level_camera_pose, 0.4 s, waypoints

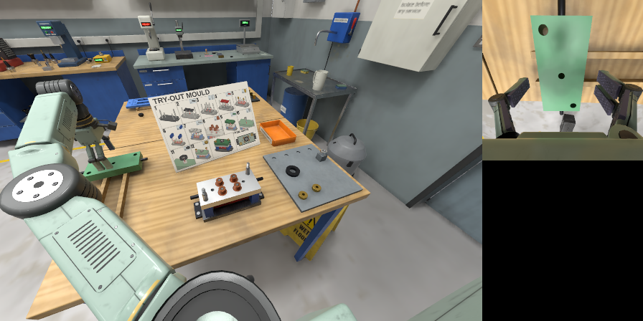R -514 415 467, 0 100 0, 36 0 -93, 110. Base. Camera 496, 0 68 74, 100 0 0
R372604367500600500536500407110 B500500500

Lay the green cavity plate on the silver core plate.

R371614368499600500537501407110
